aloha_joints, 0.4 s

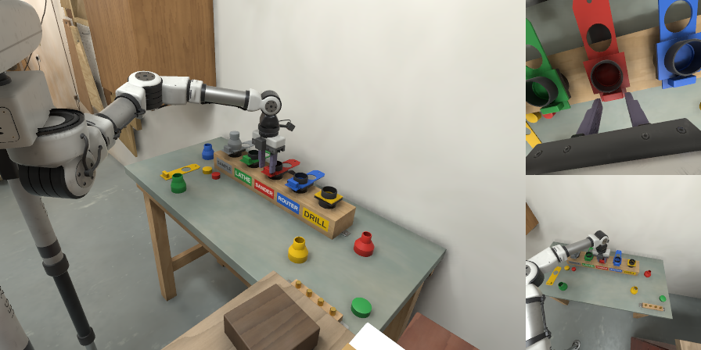R joints -64 102 100 82 77 82 -39, 781 239 124, 0 1 -100, 39 -92 0, 41. Torso joints 641. Base. Camera 416 -662 640, 32 81 -49, 94 -35 3
[-1.115, 1.782, 1.750, 1.425, 1.339, 1.429, -0.675, 0.37, 0.641, 0.000, 0.000, 0.000]

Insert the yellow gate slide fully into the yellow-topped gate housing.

[-1.170, 1.902, 1.645, 1.473, 1.230, 1.536, -0.692, 0.37, 0.641, 0.000, 0.000, 0.000]
